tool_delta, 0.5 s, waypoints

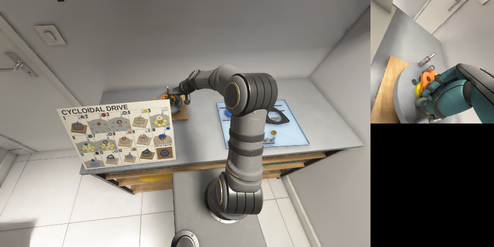R -58 584 519, -4 100 4, -91 -6 42, 4, tips 13 30 104, 20 46 105, 6 48 105. Base. Head -6 57. Camera 690, 0 83 55, 100 0 0

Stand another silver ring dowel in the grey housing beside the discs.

R500499502500500500496t500506498i499498499m499496498 B500500500
